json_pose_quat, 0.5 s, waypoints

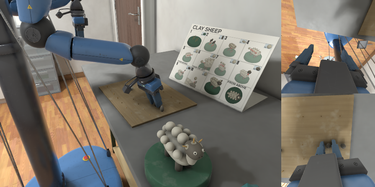R 383 -260 27, 33 9 -94, 27 -96 0, 26. L 177 216 201, -7 0 -100, 0 -100 0, 94. Base. Camera 59 -916 454, 32 82 -47, 92 -38 -4
{"right": {"position": [0.383, -0.260, 0.027], "rotation": [0.021, -0.976, -0.134, -0.173], "gripper": 0.026}, "left": {"position": [0.177, 0.216, 0.201], "rotation": [0.002, -0.999, -0.001, 0.035], "gripper": 0.094}, "base": [0.000, 0.000, 0.000]}

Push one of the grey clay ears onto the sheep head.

{"right": {"position": [0.382, -0.260, 0.027], "rotation": [0.021, -0.976, -0.130, -0.173], "gripper": 0.000}, "left": {"position": [0.177, 0.216, 0.200]}, "base": [0.000, 0.000, 0.001]}
